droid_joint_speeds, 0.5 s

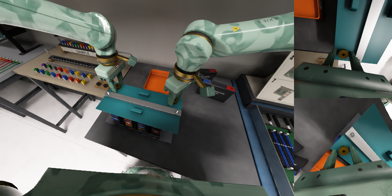R joints 121 29 -105 119 -103 92 -166, 404 -90 139, 0 0 -100, -69 73 0, 42. L joints 135 31 -128 110 136 -78 156, 464 157 136, 0 1 -100, -94 33 1, 42. Torso joints 278. Base. Head 4 53. Camera 165 5 454, 60 4 -80, 7 -100 0

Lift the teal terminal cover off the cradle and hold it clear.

[0.12, 0.04, 0.06, -0.06, 0.10, 0.12, -0.01, 0.62, 0.14, 0.01, 0.07, -0.05, 0.23, -0.19, -0.09, 0.62, 0.000, 0.000, 0.000, 0.000, 0.00, 0.00]
